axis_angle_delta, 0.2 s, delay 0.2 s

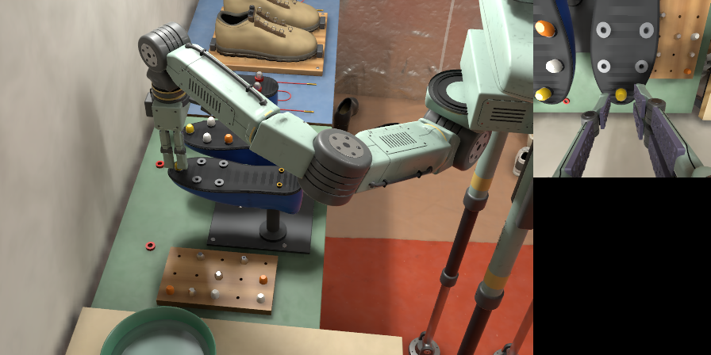R 757 74 976, 0 0 -100, -2 100 0, 30. Base. Camera 467 1027 1869, 9 -71 -70, -99 -12 0

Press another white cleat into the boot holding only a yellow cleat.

position: -3.0 5.6 1.2; rotation: 0.50 0.86 0.09 0.1
base: 0.0 0.0 0.0
